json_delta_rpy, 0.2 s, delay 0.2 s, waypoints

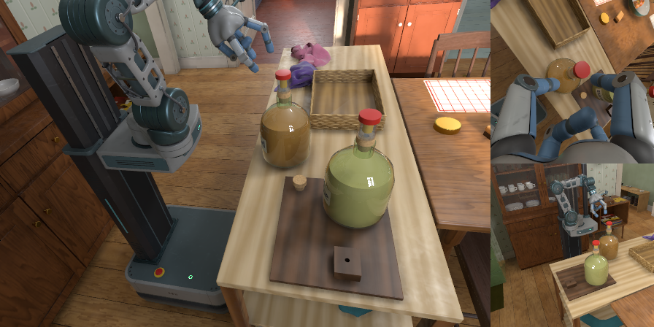R 402 79 367, 50 13 -86, 25 -97 0, 68, tips 0 -43 158, 56 0 157, 0 43 157, 24 0 98. Base. Camera 590 -713 705, -23 71 -66, 97 21 -12

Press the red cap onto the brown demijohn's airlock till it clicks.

{"arm": {"position": {"x": -18.9, "y": 2.1, "z": 0.0}, "rotation": {"roll": -0.1, "pitch": 1.0, "yaw": -0.6}, "thumb": {"thumb_x": 0.0, "thumb_y": 0.2, "thumb_z": 0.0}, "index": {"index_x": 0.1, "index_y": 0.0, "index_z": 0.8}, "middle": {"middle_x": 0.0, "middle_y": -0.4, "middle_z": -0.1}, "ring": {"ring_x": 0.0, "ring_y": 0.0, "ring_z": 0.6}}, "base": {"forward": 0.1, "left": 0.0, "turn_left": 0.0}}
